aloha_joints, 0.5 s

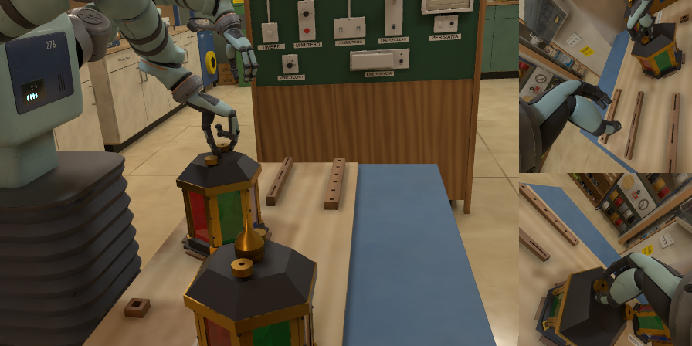R joints 116 26 -105 111 -139 81 -84, 426 41 200, 0 -1 -100, 100 0 0, 10, tips 7 23 104, 17 54 105, 5 38 58. L joints 62 107 -57 126 119 -51 11, 406 312 289, 0 0 -100, -79 61 0, 34, tips 13 -16 104, 20 -62 105, 6 -62 105. Torso joints 290. Base. Camera 720 -859 491, -23 91 -35, 97 21 -8
[1.089, 1.867, -0.990, 2.192, 2.082, -0.894, 0.194, 0.42, 0.013, -0.016, 0.104, 0.020, -0.062, 0.105, 0.006, -0.062, 0.105, 2.019, 0.454, -1.836, 1.938, -2.433, 1.407, -1.468, 0.12, 0.007, 0.023, 0.104, 0.017, 0.054, 0.105, 0.005, 0.038, 0.058, 0.290, 0.000, 0.000, 0.000]

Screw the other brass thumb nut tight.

[1.089, 1.867, -0.990, 2.192, 2.082, -0.894, 0.193, 0.42, 0.013, -0.016, 0.104, 0.020, -0.063, 0.105, 0.006, -0.062, 0.105, 2.019, 0.453, -1.836, 1.937, -2.431, 1.408, -1.469, 0.21, 0.014, 0.018, 0.104, 0.012, 0.059, 0.105, 0.005, 0.038, 0.058, 0.290, 0.000, 0.000, 0.000]
